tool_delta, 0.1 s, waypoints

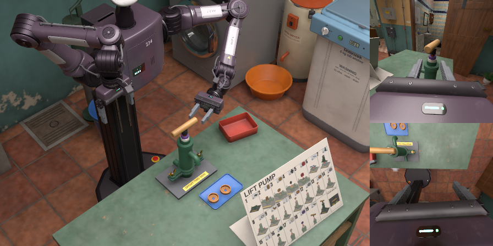R -257 1079 1135, 0 100 0, -67 0 -75, 110. L 13 1284 1295, -51 5 -86, -86 -1 51, 46. Base. Camera 1547, -2 71 70, 100 3 0

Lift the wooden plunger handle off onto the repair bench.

R499501500 L496502501497504501500 B500500500
